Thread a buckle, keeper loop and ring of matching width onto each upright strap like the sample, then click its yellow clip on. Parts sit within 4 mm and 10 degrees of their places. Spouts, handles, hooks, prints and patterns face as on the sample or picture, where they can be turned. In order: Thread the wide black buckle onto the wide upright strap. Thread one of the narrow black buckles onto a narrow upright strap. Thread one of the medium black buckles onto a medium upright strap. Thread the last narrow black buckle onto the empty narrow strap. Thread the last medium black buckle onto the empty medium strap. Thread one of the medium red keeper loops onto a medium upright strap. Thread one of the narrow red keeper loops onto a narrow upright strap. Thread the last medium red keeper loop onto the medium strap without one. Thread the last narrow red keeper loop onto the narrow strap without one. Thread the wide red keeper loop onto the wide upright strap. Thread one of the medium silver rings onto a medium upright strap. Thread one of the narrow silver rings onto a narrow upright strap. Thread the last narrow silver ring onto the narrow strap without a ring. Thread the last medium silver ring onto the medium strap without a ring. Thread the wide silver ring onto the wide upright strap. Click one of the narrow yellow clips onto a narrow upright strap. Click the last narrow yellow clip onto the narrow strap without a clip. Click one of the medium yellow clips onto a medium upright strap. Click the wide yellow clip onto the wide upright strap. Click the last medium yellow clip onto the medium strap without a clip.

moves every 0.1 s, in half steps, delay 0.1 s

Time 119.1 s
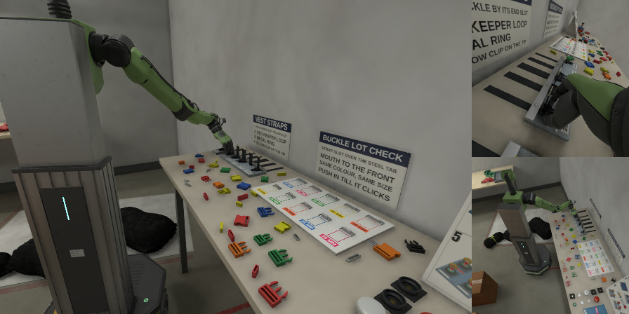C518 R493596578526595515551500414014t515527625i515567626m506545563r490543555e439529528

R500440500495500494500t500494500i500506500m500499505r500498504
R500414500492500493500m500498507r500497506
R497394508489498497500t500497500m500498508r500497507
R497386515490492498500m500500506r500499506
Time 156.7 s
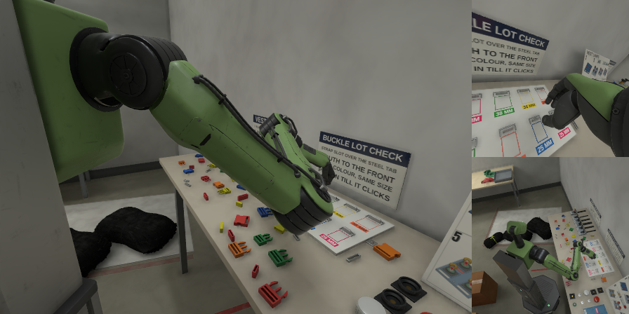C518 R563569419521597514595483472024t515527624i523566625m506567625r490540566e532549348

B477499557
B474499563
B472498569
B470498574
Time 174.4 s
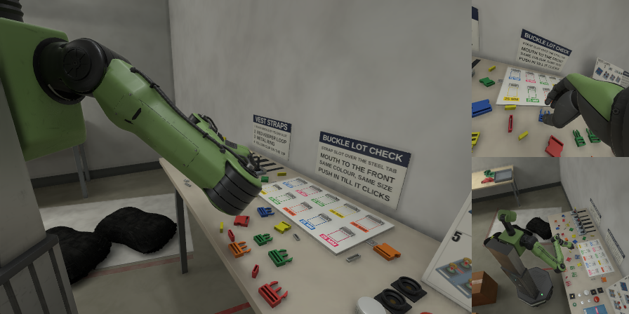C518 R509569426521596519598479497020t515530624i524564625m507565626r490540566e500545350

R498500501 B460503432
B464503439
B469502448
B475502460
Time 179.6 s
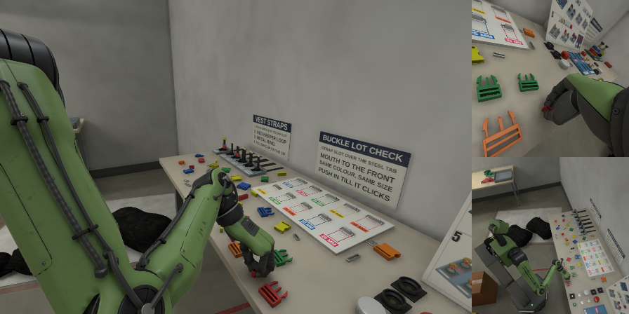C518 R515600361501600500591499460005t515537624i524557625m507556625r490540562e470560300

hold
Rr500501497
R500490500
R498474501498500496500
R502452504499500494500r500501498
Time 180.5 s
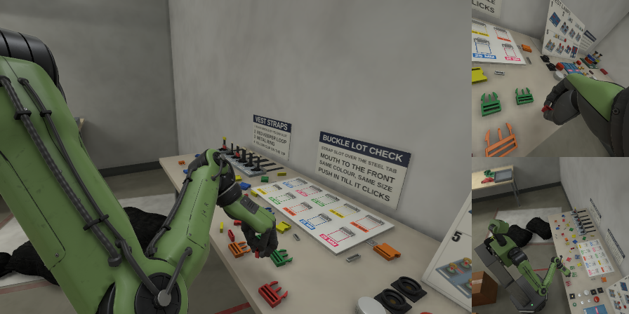C518 R517585363509600501592492463005t515537624i524557625m506556625r490542556e476556301

R582442564501480488500
R589458569497480495500
R590472575494478501500
R587482583492474506500
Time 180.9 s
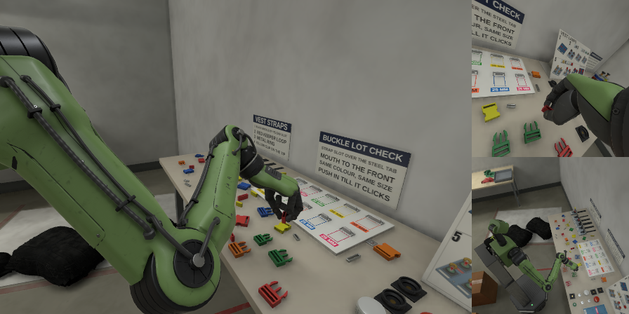C518 R535572377517598504596484477005t515537624i524557625m506556625r490542556e484553313

R579492594491468509500
R567498596492466511500
R551500591493466508500
R535500577496472505500
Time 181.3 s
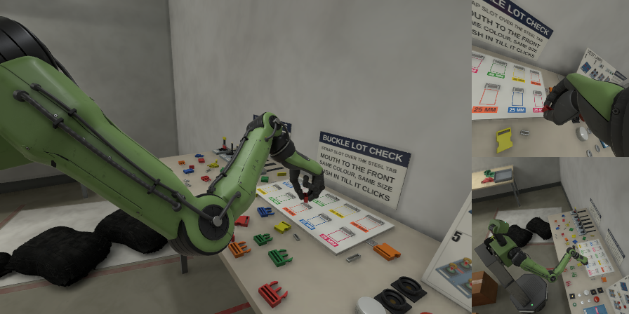C518 R552569397509600500600491500005t515537624i524557625m506556625r490542556e488552337

R519502555497480504500
R507502532498486501500
R503502514
hold
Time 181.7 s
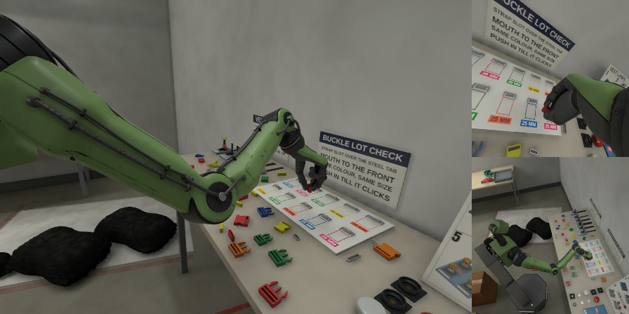C518 R557569409506600498598494517005t515537624i524557625m506556625r490542556e488548349

hold
hold
B503500504
B513500516
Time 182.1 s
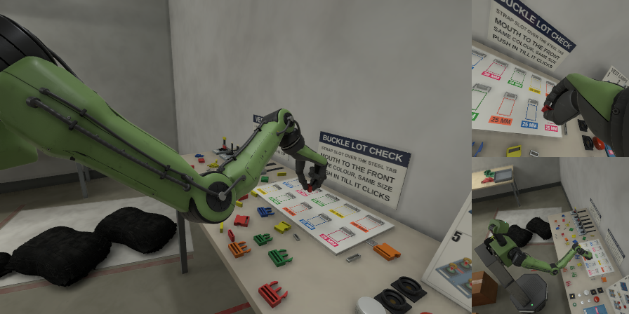C518 R557569410506600499598494517005t515537624i524557625m506556625r490542556e488548350

B528501532
R500504509 B541502547
R500506513498500501500 B551502557
B557503563
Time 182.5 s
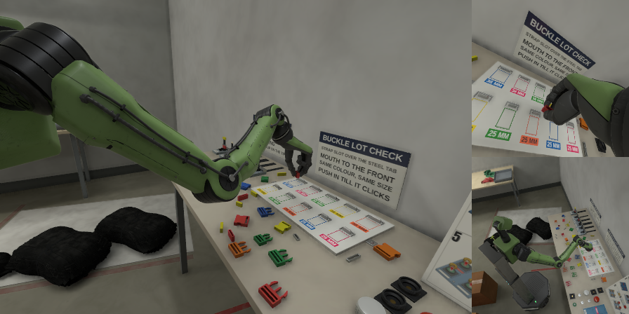C518 R553569442506600500596494528005t515537624i524557625m506556625r490542556e491548369

B558503567
B556503565
R497498499 B550503558
B541502548
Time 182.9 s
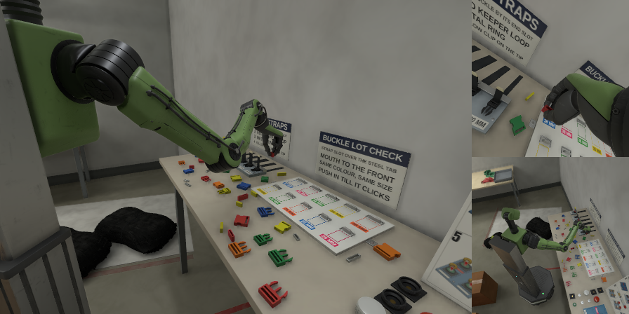C518 R538569497506600501588494547005t515537624i524557625m506556625r490542556e492548414

B529501533
R501496493 B515501516
R502496490
hold
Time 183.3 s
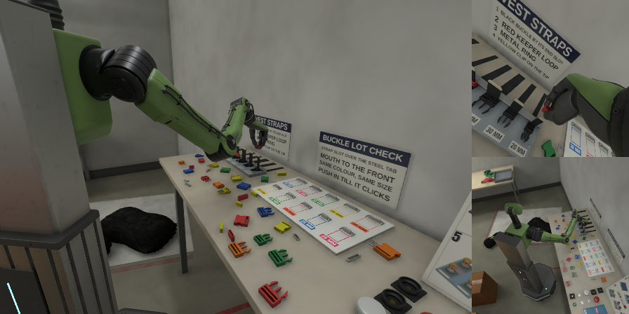C518 R529570520506600501584494554005t515537624i524557625m506556625r490542556e489548437

hold
hold
R499504503t500513496r500501500 B500500500
R503510496501500497500
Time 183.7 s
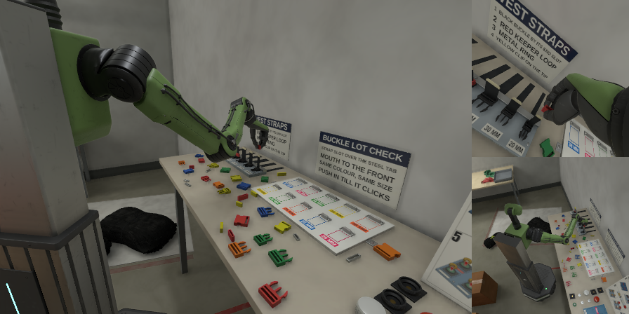C518 R529569519506600501584494554005t515537624i524557625m506556625r490542556e489548436

R503516489501498497500
R502522490501498497500
R500524496503498496500
hold
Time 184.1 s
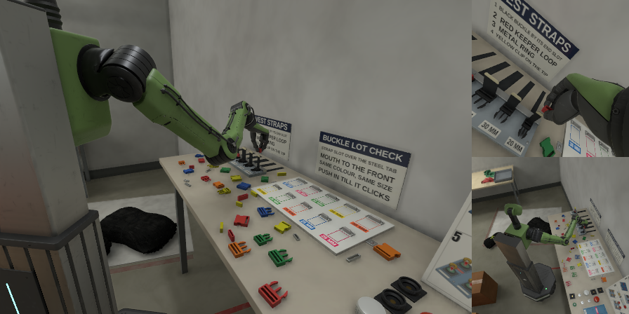C518 R530573517508600502583492555005t515537624i524557625m506556625r490543556e489550434

R500504500500500500500
R500500500
hold
hold
R498502505
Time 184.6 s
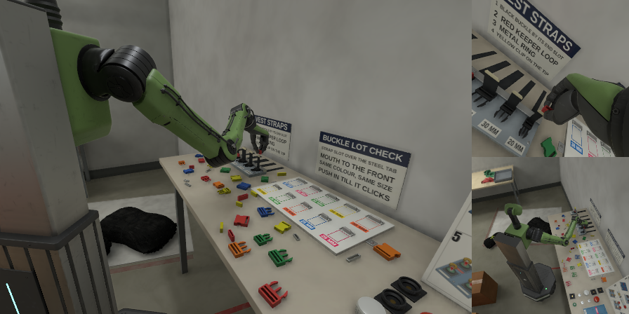C518 R530575517509600502583491555005t515537624i524557625m506556625r490543556e489551433

R498504510499498503500
R498504510
hold
hold
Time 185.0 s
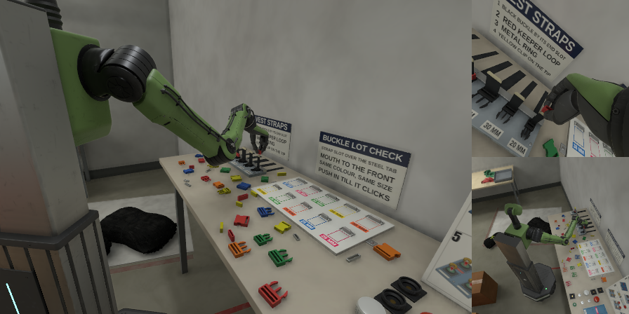C518 R529575519507600502583493556005t515537624i524557625m506556625r490543556e488550434

hold
hold
R500506500
R500512500501502502500
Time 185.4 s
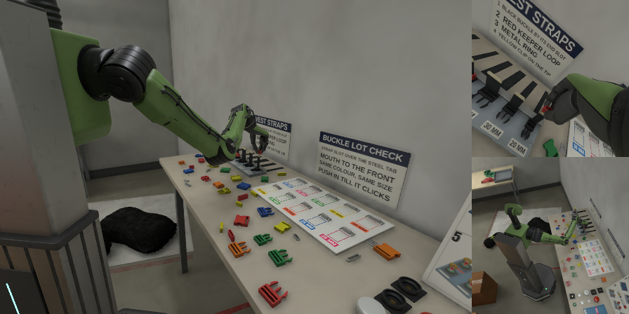C518 R529575518508600502583493556005t515537624i524557625m506556625r490543556e488550434

R500518500
R500520500
R498532501501500502500
R498544501
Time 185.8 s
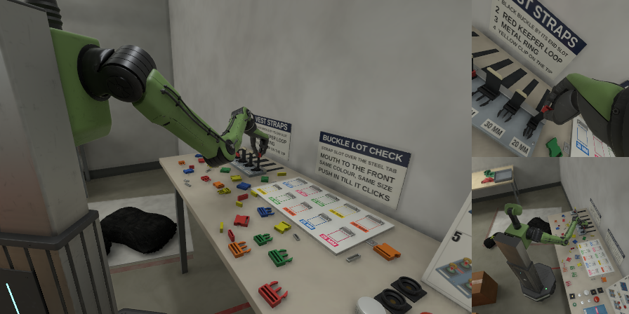C518 R529580518506600503583493555005t515537624i524557625m506556625r490543556e488551434

R500550500501500502500
R500550500499500503500
R500542500499500503500
R500528500
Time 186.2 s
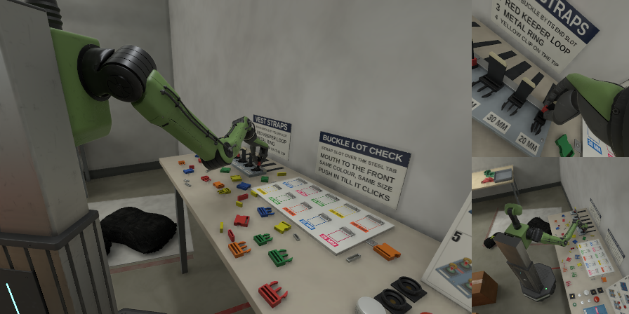C518 R529591518504600502583496555005t515537624i524557625m506556625r490543556e486553433

R500514500
R500504500
R500500500500500500500
hold
Rt501510497i499495499m500495498
Rt500504499i500498499m500498499
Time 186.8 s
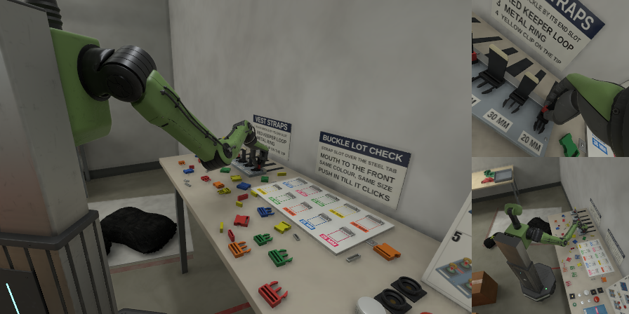C518 R529593519503600503583496555005t515537624i524557625m506556625r490543556e485554433

R500496500t500499500i500501500m500501500
Rt500498500i500502500m500502500
R500496500t500497500i500504500m500503500
R499482498t500496500i500505500m500504500
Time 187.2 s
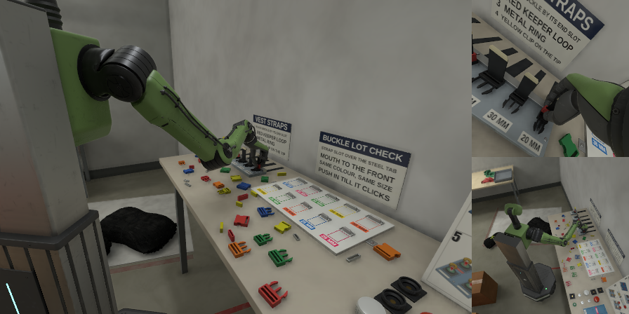C518 R529593519503600503583496555008t515535625i524558625m506557626r490543556e485554433

R500464500501500497500t500495500i500505500m500506500r500498504
R498434501500500496500r500497506
R495412496498502496500r500497507
R477418469497502495500r500499506
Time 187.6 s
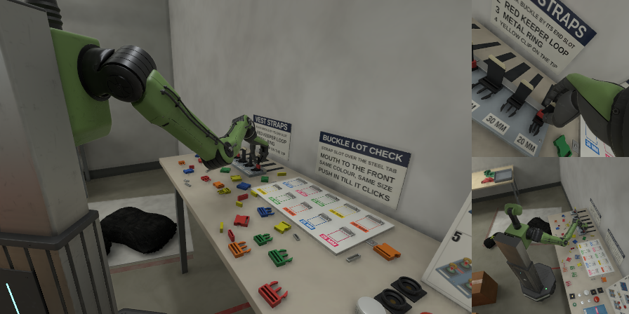C518 R529585518505600503583494555018t515530624i524564625m506563626r490541559e487552433

R457444437496502493500
R439476412496500493500
R429498399497498495500r500500501
R421508394497498495500r500500501
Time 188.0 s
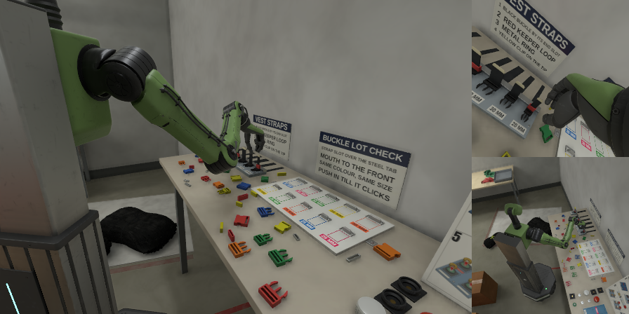C518 R521572506511599501583491554020t515530624i524564625m506564626r490540565e490555424

R420508395498496496500
R421504397497496499500
R423500398496496502500
R429496404496494502500
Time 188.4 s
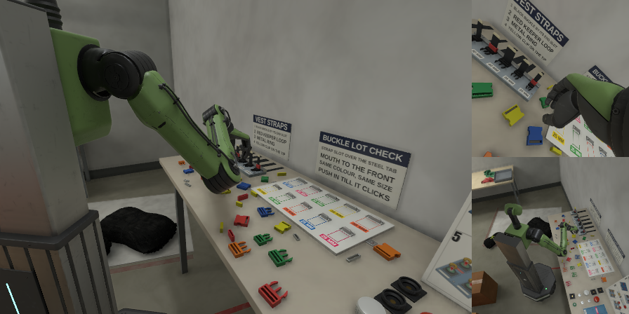C518 R505572483514599501581488557020t515529624i524564625m506564626r490540566e492560403

R439494416
R455496438497496504500
R470498459
R485500479
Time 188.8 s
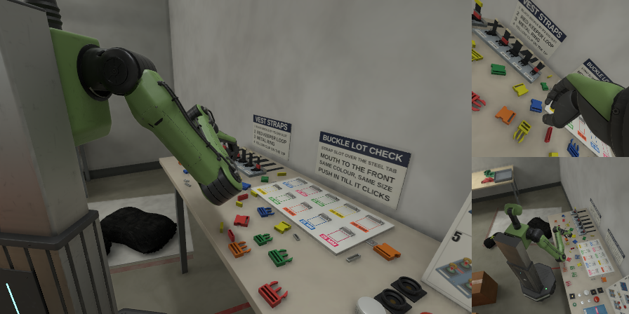C518 R492571465513599500579489560020t515529624i524564625m506564626r490540566e493560389

hold
hold
hold
B499500499
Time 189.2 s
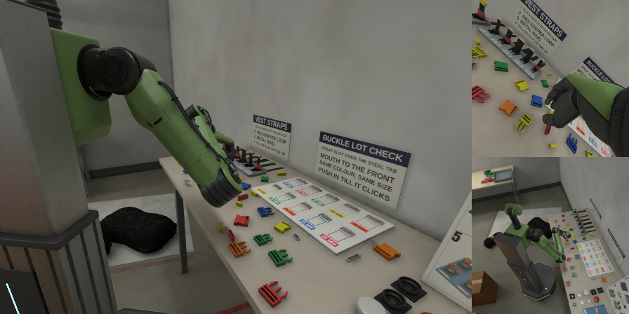C518 R490571462513599500579490560020t515529624i524564625m506564626r490540566e492560387

B492500491
B478500476
B463501459
B452502446
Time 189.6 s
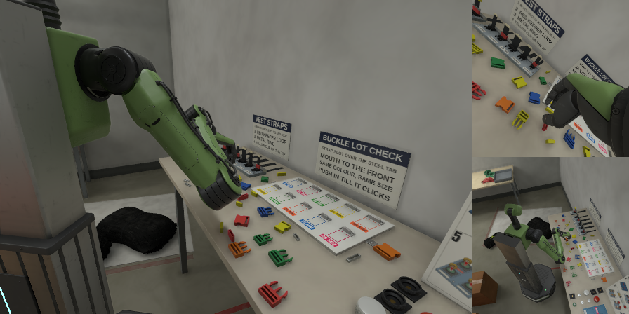C518 R492571456513599498581491558020t515529624i524564625m506564626r490540566e492560380

R499498489 B446503441
B446503442
B451502447
B461502458
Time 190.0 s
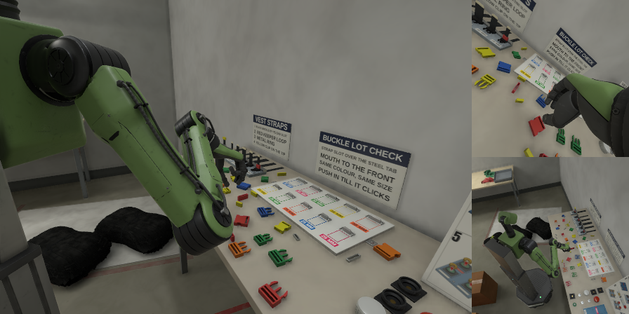C518 R500571414512599497590490542020t515529624i524564625m506564626r490540566e486560341

R500500504 B474501472
R501500506 B489500489
hold
R503502510
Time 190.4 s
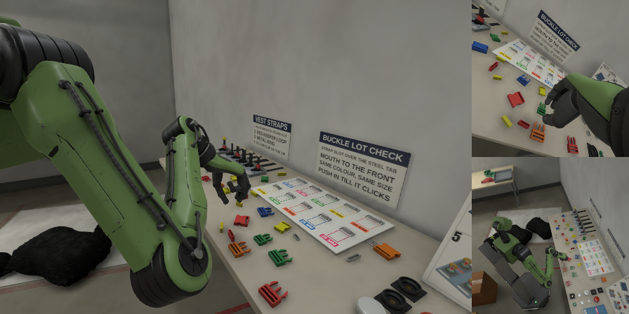C518 R500571392512599497593490534020t515529624i524564625m506564626r490540566e480560321

hold
hold
hold
hold
